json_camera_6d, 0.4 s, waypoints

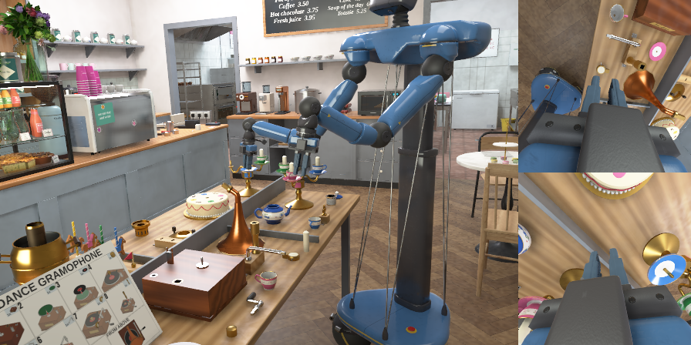R -62 -31 2254, -6 96 28, -57 -26 78, 18. L 141 -3 1486, -14 98 14, -93 -18 31, 18. Base. Camera 709, -5 -97 -23
{"right": {"position": [-0.062, -0.031, 2.254], "rotation": [-0.823, 0.115, -0.557, -0.566, -0.264, 0.781], "gripper": 0.018}, "left": {"position": [0.141, -0.003, 1.486], "rotation": [-0.328, 0.086, -0.941, -0.934, -0.176, 0.310], "gripper": 0.018}, "base": [0.000, 0.000, 0.000]}

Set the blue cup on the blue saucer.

{"right": {"position": [-0.015, 0.013, 2.162], "rotation": [-0.264, 0.257, -0.930, -0.965, -0.071, 0.254], "gripper": 0.018}, "left": {"position": [0.142, -0.003, 1.486], "rotation": [-0.322, 0.088, -0.943, -0.936, -0.182, 0.303], "gripper": 0.018}, "base": [0.000, 0.000, 0.000]}
